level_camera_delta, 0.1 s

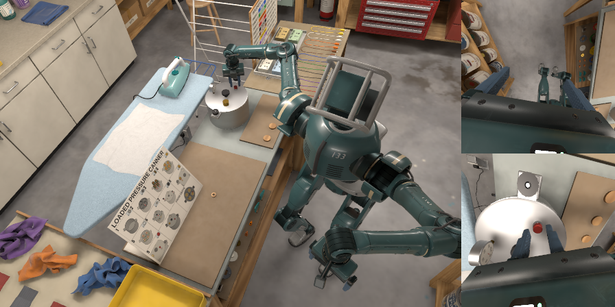R -107 1225 1398, 1 100 0, 100 -1 0, 32. L 175 986 308, 0 100 1, -65 0 76, 110. Base. Camera 1409, -9 79 60, 99 11 0

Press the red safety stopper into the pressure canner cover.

R500502500 L500501500 B500500500
